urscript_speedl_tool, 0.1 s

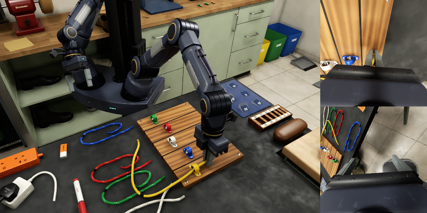R -352 602 872, 21 80 -56, -83 44 33, 110. L 149 660 513, -1 99 -12, 49 -10 -87, 6. Camera 1558, -1 64 77, 100 1 0

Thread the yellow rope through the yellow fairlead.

speedl(in_tool([0.000, 0.000, 0.000, 0.00, 0.00, 0.00]), a=5) # right
rq_move(0) # right
speedl(in_tool([0.196, 0.003, -0.020, -0.25, 0.15, 0.01]), a=5) # left
rq_move(255) # left
